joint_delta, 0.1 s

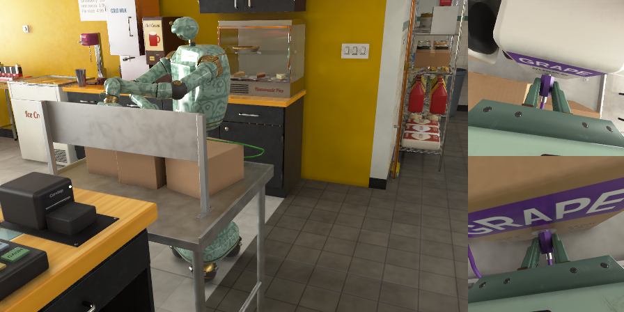R joints 65 12 -108 99 43 -68 -88, 391 62 63, 45 35 -82, 60 -80 -1, 24. L joints 73 31 -59 61 72 -102 -92, 651 348 263, 40 29 -87, 57 -82 -2, 23. Torso joints 490. Base. Camera 1087 2228 750, -48 -81 -33, -85 52 -2

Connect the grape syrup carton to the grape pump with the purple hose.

R499487504467484532483476 L507490498459463552463477 B500500500
